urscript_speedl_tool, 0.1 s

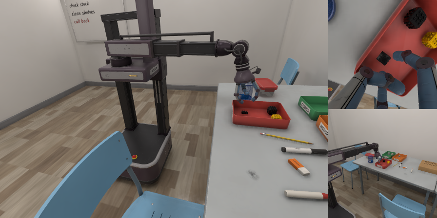R 384 383 761, 20 97 -15, -16 -12 -98, 43, tips 0 28 103, 26 15 147, -26 15 147. Camera 455, -4 47 88, 100 8 0

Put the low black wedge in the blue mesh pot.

speedl(in_tool([-0.004, 0.030, 0.010, 0.22, -0.47, 0.34]), a=5)
rq_move(177)
set_thumb([0.000, 0.000, 0.000])
set_index([0.000, 0.000, 0.000])
set_middle([0.000, 0.000, 0.000])
